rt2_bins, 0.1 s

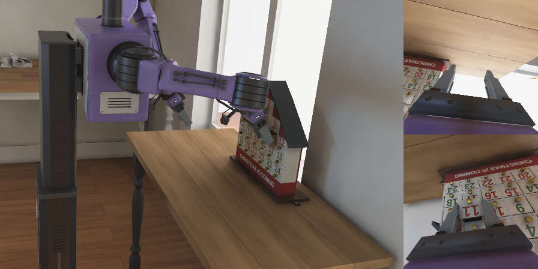R 552 -94 977, 58 0 -82, 0 100 0, 49. L 404 292 916, 58 0 -82, -1 100 0, 66. Base. Camera -223 -1455 1505, 35 88 -33, 94 -34 9

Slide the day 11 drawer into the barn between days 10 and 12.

0 129 128 128 128 128 128 148 128 128 128 128 128 128 75 128 128 128
